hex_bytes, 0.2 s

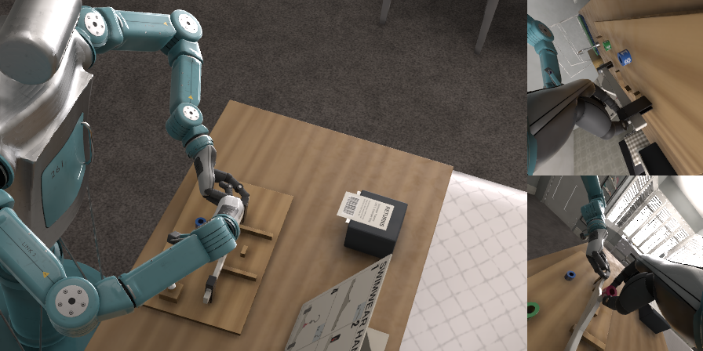R 19 1462 1154, 8 96 27, 28 -28 92, 8, tips 17 31 124, 17 63 125, 6 45 62. L 45 1508 1274, 89 37 -27, 29 -1 96, 10, tips 18 -30 124, 19 -64 125, 6 -45 63. Base. Camera 1584, 5 74 67, 100 -6 0

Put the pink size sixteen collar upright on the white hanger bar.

7F87DA8667978127E8FFF800800800800800800800800800800800800800800800FFF800800800800800800800800800800800800
